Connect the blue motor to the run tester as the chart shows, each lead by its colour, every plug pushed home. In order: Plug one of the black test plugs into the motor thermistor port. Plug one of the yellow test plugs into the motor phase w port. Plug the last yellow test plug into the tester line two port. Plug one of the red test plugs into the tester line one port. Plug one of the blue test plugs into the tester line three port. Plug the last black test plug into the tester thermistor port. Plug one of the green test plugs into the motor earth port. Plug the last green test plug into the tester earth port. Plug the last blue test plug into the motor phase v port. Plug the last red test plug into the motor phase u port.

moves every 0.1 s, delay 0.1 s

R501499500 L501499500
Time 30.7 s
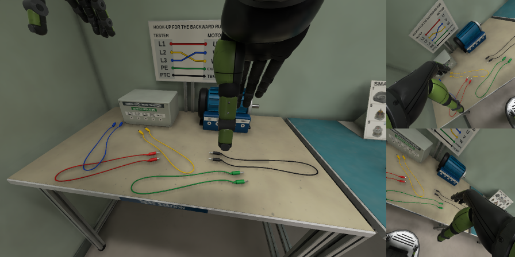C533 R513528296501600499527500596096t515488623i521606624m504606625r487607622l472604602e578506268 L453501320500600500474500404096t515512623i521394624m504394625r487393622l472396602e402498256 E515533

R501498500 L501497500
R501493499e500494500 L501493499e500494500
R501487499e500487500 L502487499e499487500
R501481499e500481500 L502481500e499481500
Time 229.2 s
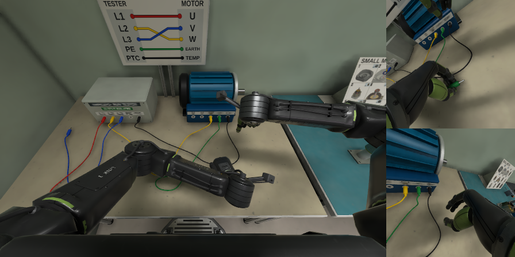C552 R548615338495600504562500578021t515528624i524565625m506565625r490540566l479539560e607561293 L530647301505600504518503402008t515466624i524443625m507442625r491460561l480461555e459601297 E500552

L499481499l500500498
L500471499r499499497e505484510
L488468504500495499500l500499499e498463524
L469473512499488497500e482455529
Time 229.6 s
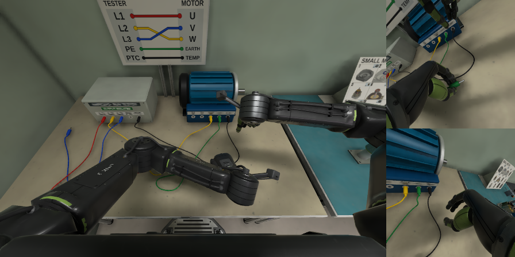C552 R548615338495600504562500578021t515528624i524564625m506565625r490540566l479539560e607561292 L530638301506600504519503402008t515466624i525443625m507442625r490460558l479461553e460599298 E500552

L455479518498484496500e466461524
L450483520498483496500r500499499l500499499e459471516
L449487520499482496500e456475511
L449490520499482496500e455469509
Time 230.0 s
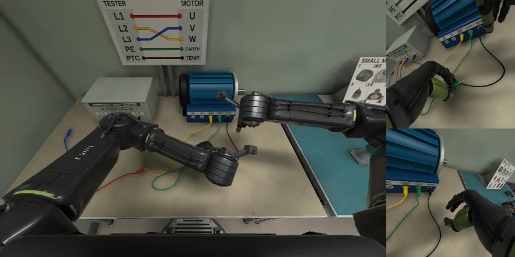C552 R548615338495600504562500578021t515528624i524565625m506565625r490540566l479539560e607561292 L511630309511599505541500409008t515466624i525443625m507442625r490459557l478459552e447583308 E500552

L450491520499483496500e453471504
L450493520500483496500r500498499l500499500e452484496
L449495520500482496500e451494490
L449496520500482495500e452498485
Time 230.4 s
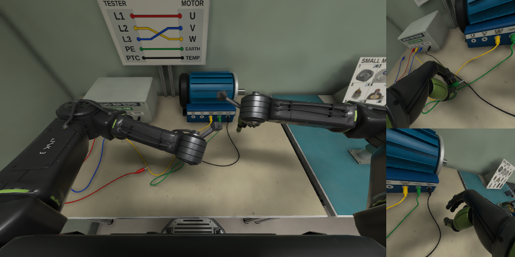C552 R548615337495600504562500578021t515528624i524565625m506565625r490540566l479539560e607561292 L490627318516598507563496423008t515466624i525443625m507442625r490458556l478458551e427573309 E500552

L450497520501483496500e454496483
L450498519501483496500e458494481
L450500520501483496500
L450501520502482496500
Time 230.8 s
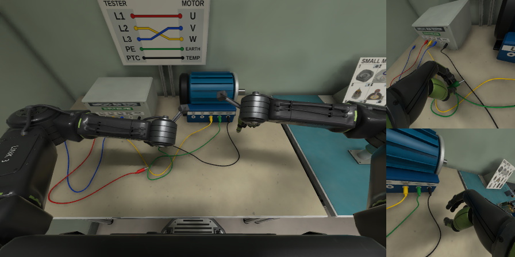C552 R549615337495600504562500578021t515528624i524565625m506565625r490540566l479539560e608561292 L468626328520597513581491442008t515466624i525443625m507442625r490457556l478458551e407571302 E500552

L450502519502482497500
R500499499 L450503519502483497500e471496477
L451504520503483496500e475495478
L452506520503482496500e479498480
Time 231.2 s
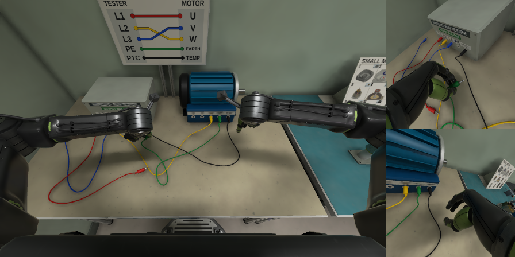C552 R549616338495600504562500578021t515528624i524565625m506565625r490540566l479539560e608561292 L444628338521595522594487468008t515466624i525443625m507442625r490457556l478458551e389569289 E500552

L452509519503482497500e483500482
L453511518504482497500e486501484
L459511516504484497500
L469511512502488498500
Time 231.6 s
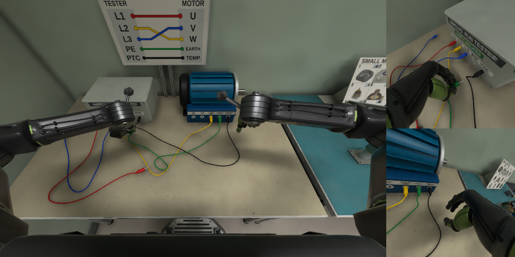C552 R549615338495600504562500578021t515528624i524565625m506565625r490540566l479539560e608561292 L426632346519593531598483490008t515466624i525443625m507442625r490457556l478458551e384569283 E500552

L480507508502492499500
L490504503501496500500
L496501500
hold
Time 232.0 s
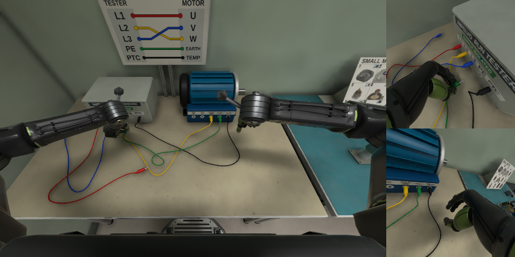C552 R549615337495600504562500578021t515528624i524565625m506565625r490540566l479539560e608561292 L418635349517592534598482500008t515466624i525443625m507442625r490457556l478458551e382570280 E500552

hold
L501499499t503482493i497510496m499510495
hold
hold
hold
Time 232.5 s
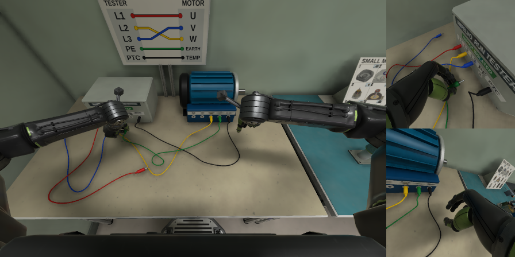C552 R549615338495600504562500578021t515528624i524565625m506565625r490540566l479539560e608561292 L418635349517592534598482500008t515466624i524443625m507443625r490457556l478458551e382570281 E500552

hold
hold
L502498499
hold
hold
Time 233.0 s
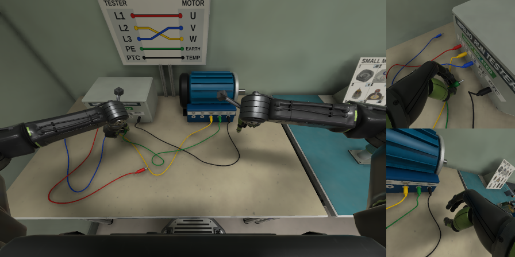C552 R549615338495600504562500578021t515528624i524565625m506565625r490540566l479539560e608561292 L418635349517593534598482500008t516466624i524443625m507443625r490457556l478458551e383570281 E500552

L500499501499500500500
L500500508493500500500
L500500516487501500500
L501500521484502500500
